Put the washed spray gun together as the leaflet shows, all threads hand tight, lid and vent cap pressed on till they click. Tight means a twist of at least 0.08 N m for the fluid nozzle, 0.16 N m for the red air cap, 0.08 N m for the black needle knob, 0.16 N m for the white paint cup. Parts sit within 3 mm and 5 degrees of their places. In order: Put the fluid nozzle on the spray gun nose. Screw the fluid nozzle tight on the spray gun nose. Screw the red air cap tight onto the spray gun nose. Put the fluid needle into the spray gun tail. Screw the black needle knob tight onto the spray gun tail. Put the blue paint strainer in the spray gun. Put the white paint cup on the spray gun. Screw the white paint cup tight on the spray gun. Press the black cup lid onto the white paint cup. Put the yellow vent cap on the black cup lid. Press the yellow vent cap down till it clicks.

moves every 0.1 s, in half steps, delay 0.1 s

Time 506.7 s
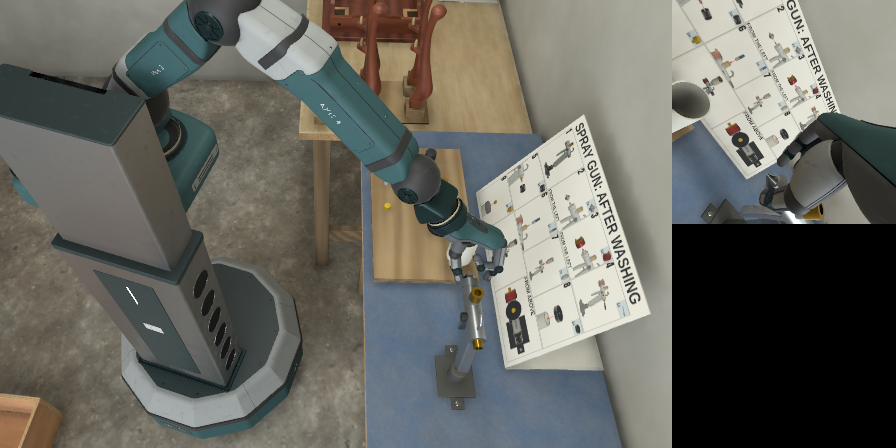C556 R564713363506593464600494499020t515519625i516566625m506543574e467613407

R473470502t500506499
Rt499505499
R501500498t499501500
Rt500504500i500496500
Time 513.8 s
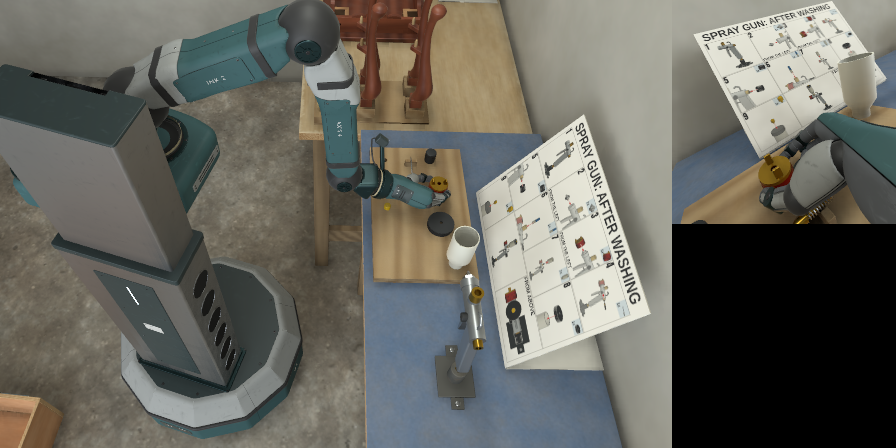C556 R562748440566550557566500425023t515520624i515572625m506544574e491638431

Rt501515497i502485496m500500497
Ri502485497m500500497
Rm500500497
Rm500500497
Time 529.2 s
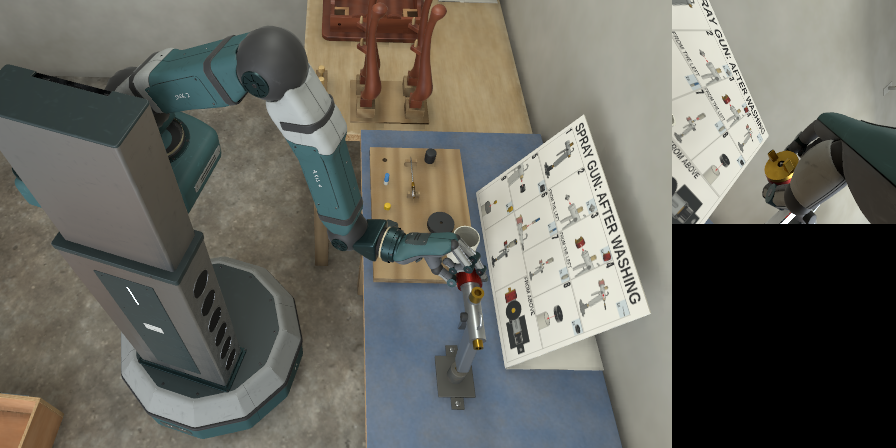C556 R562713363571547448555416498017t515525623i515568625m506545563e478628401

Rt502513497i503480494
R479488504500500496500t501505499i501493498
R469482525502498497500t500499500i500501500
R461474554506494501500t500502501i499494499m500499511
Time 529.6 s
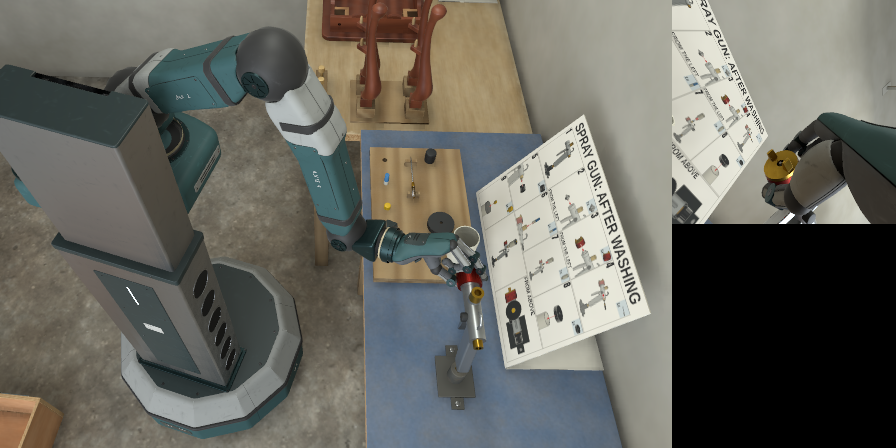C556 R561713363571547448554416498019t516524624i516571626m506545563e478628401

R465474586515488514500t500515498i501482496m500499508
R480482604524484526500t502524494i504473492m500500503
R492496611530482536500t502524492i504476491m500500497
R494510615529482541500t499494502i498509503m500500504
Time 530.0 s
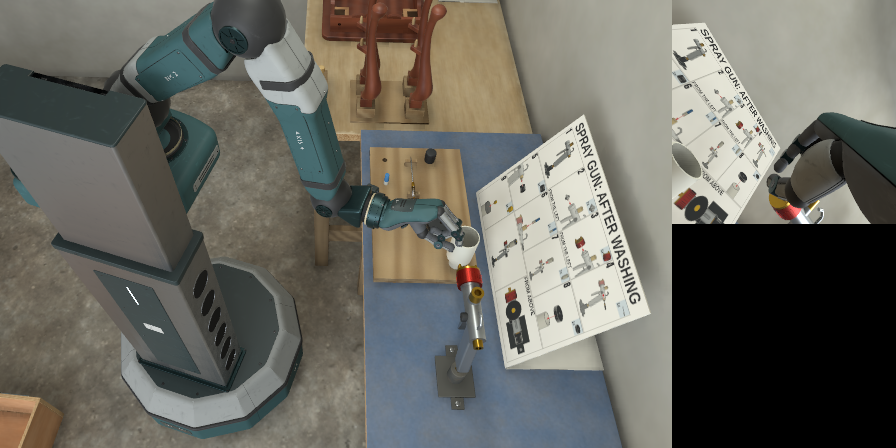C556 R555709381569562462565424493000t516539621i518551621m506544570e472617409

R493526613528482542500t499495502i498506503m500500504
R494542608527484541500t499490503i497512504m500500502
R493552605524486542500m500500501
R490556606521486543500
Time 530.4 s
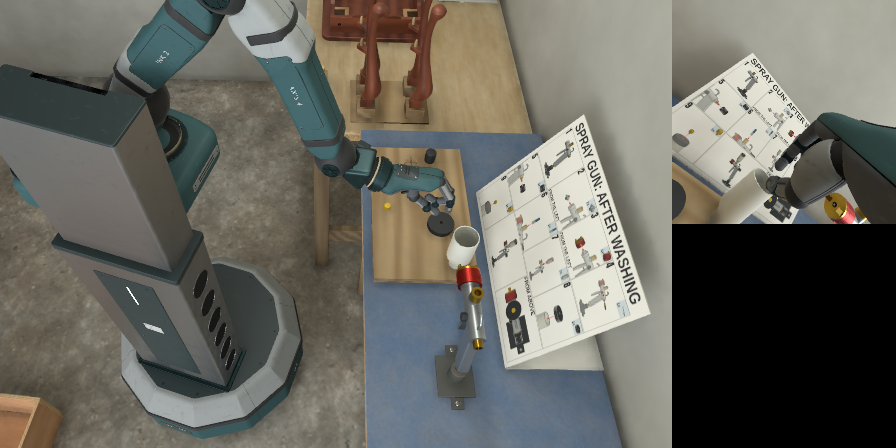C556 R553717405550585484585448489005t515532623i516561625m506543573e464608420

R493540575515490530500
R496516535506496513500
hold
R501498503
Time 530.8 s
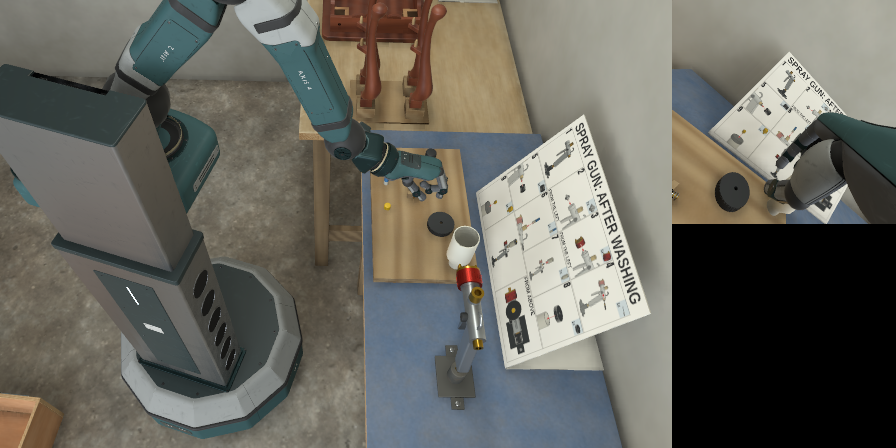C556 R551724417535593494593464491009t515530624i515563626m506543574e465607425

hold
R498512520502498508500
R494532552507494523500
R493550582510490534500
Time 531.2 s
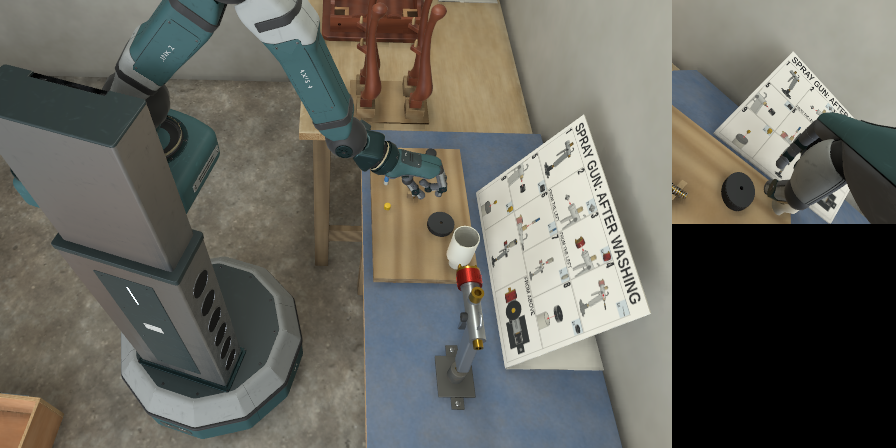C556 R551726420531595496595469491009t515529624i515563626m506543574e465607425

R494560596511490539500
R492562588508490537500
R492556568506492529500
R495540544504496516500
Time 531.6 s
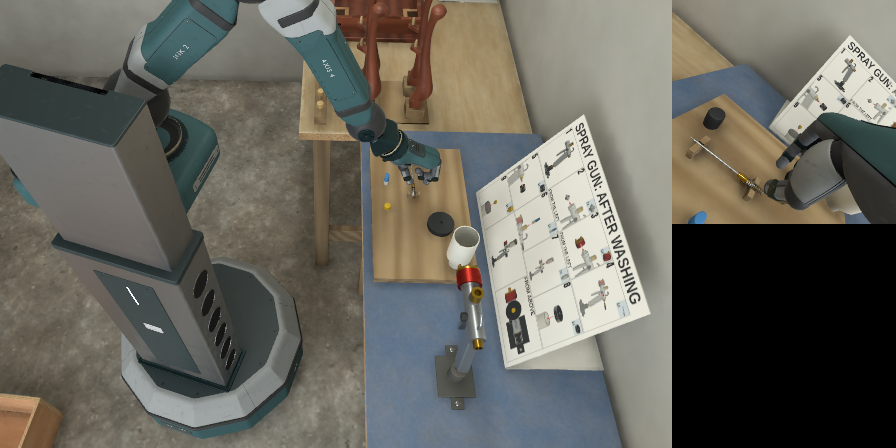C556 R549739438505600504600495497009t515529624i515563626m506543574e470612432

R498518522
R499504509501500503500
hold
hold
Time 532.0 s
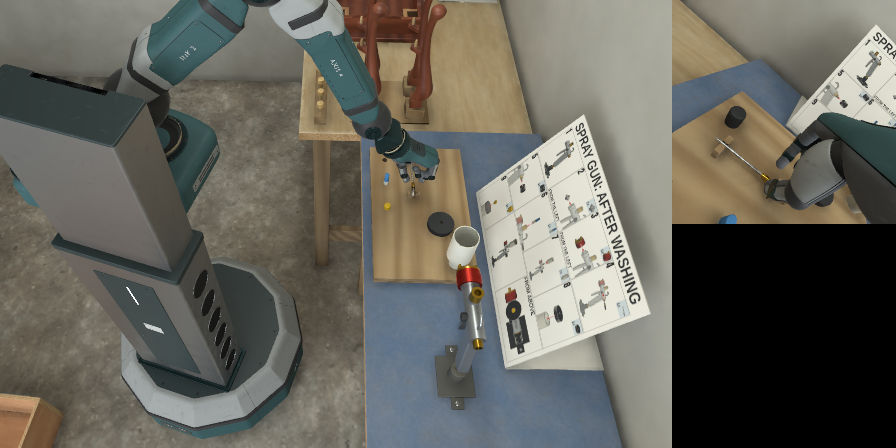C556 R548742442500600505600500498009t515529624i515563626m506543574e474615434

hold
hold
hold
R500498500
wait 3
R500524500
